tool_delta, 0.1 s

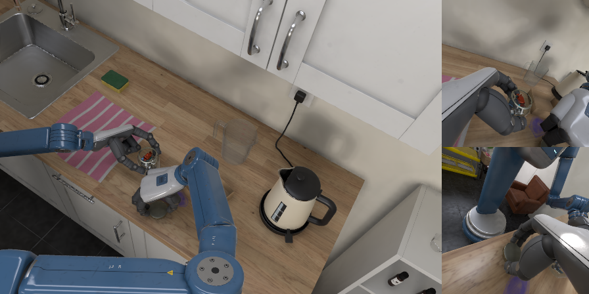R -69 1208 551, 0 100 -1, -100 0 -7, 53, tips 22 29 176, 34 103 178, 9 104 177, -14 61 79, -31 59 72. L -115 1148 702, 76 51 -40, -47 0 -88, 64, tips 20 -23 177, 34 -107 178, 9 -109 178, -14 -61 79, -31 -60 72. Camera 1232, 10 83 56, 99 -12 0

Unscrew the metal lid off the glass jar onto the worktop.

R500500500500500500487t500501500i500500500m500500500r500500500l501500500 L509500495500490500485t504460491i498520496m500520495r500501500l501500500
